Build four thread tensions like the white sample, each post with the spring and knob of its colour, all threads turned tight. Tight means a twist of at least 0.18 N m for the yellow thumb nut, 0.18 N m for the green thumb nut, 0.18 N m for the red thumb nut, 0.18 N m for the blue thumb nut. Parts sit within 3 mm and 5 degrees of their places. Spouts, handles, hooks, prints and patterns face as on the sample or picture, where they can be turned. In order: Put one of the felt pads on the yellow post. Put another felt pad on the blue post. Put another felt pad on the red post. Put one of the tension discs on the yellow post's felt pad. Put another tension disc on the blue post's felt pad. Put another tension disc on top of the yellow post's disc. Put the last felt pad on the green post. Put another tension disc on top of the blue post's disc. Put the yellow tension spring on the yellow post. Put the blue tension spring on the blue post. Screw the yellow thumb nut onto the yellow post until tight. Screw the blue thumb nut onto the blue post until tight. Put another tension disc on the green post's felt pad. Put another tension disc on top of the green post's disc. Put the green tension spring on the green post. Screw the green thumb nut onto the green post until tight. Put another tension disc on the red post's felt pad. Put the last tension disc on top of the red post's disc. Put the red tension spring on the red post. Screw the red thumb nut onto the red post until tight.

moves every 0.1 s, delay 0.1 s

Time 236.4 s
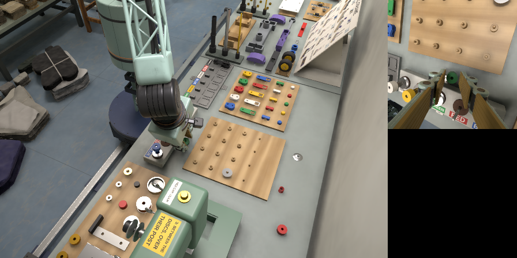C550 R493696401513592537468539414033e465521436

hold
hold
R500500500500500500487
hold
hold
hold
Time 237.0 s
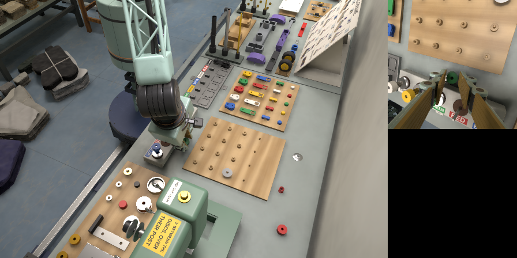C550 R492696401513592537468539414025e465521436

hold
hold
hold
hold
R500489500
R500480500499498499500
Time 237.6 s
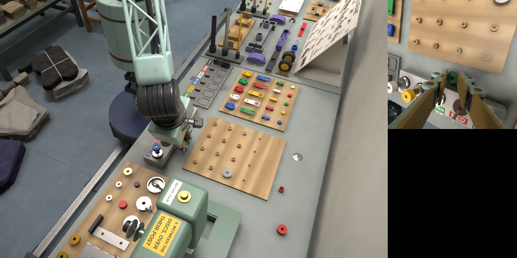C550 R493695401514592537468539414024e465520436

R499477502496487496500
R498481503492476493500
R497485504490470493500
R495487505490468493500
R495490506490467494500
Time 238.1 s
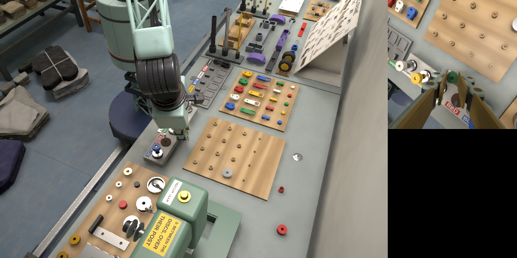C550 R491685402511595529505529404024e465510443

R494490506490467494500
R495491506491467495500
R495492507491466496500
R495493507491466497500
R494492507491466498500
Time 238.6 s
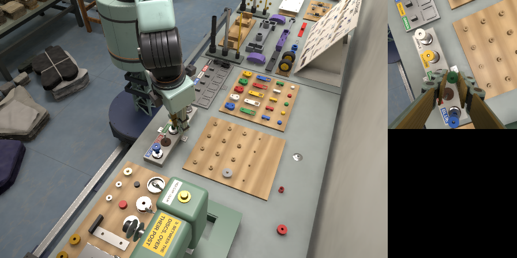C550 R488680406506599516569507428024e465498454

R493492507492466499500
R493493508493466500500
R493493509493466500500
R492494510493468501500
R493499509494473502500
